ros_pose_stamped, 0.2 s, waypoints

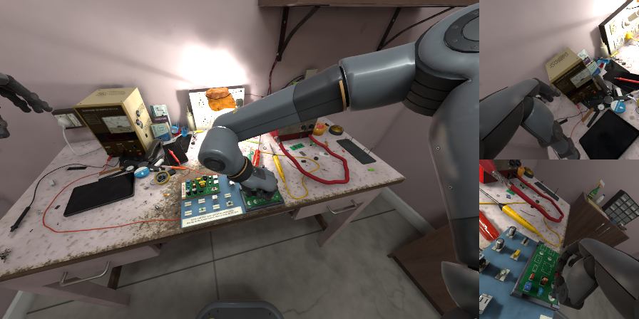R 411 -58 60, 1 1 -100, 8 -100 -1, 0, tips 17 35 108, 25 57 109, 6 44 63, -14 42 56. L 468 500 284, -1 0 -100, -98 -20 1, 96, tips 17 13 122, 29 -106 123, 6 -107 125, -18 -107 121. Base. Head 0 43. Camera 133 0 466, 73 0 -68, 0 -100 0
right_pose: {position: {x: 0.4113, y: -0.0581, z: 0.0595}, orientation: {x: -0.999, y: -0.041, z: -0.003, w: 0.004}}
right_gripper: {position: 0.0000}
right_thumb: {thumb_x: 0.0168, thumb_y: 0.0345, thumb_z: 0.1075}
right_index: {index_x: 0.0248, index_y: 0.0567, index_z: 0.1088}
right_middle: {middle_x: 0.0056, middle_y: 0.0443, middle_z: 0.0632}
right_ring: {ring_x: -0.0135, ring_y: 0.0423, ring_z: 0.0564}
left_pose: {position: {x: 0.4681, y: 0.4996, z: 0.2836}, orientation: {x: 0.776, y: -0.631, z: -0.001, w: 0.003}}
left_gripper: {position: 0.0960}
left_thumb: {thumb_x: 0.0169, thumb_y: 0.0127, thumb_z: 0.1219}
left_index: {index_x: 0.0291, index_y: -0.1060, index_z: 0.1235}
left_middle: {middle_x: 0.0056, middle_y: -0.1069, middle_z: 0.1246}
left_ring: {ring_x: -0.0180, ring_y: -0.1070, ring_z: 0.1210}
base: {forward: 0.0000, left: 0.0000, turn_left: 0.000}
head: {pan: -0.001, tilt: 0.751}

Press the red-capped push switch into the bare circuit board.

right_pose: {position: {x: 0.4140, y: -0.0964, z: 0.0521}, orientation: {x: -0.999, y: -0.040, z: -0.002, w: 0.000}}
right_gripper: {position: 0.0001}
right_thumb: {thumb_x: 0.0181, thumb_y: 0.0399, thumb_z: 0.1050}
right_index: {index_x: 0.0244, index_y: 0.0515, index_z: 0.1059}
right_ring: {ring_x: -0.0133, ring_y: 0.0419, ring_z: 0.0571}
left_pose: {position: {x: 0.4680, y: 0.4996, z: 0.2835}, orientation: {x: 0.776, y: -0.631, z: -0.001, w: 0.003}}
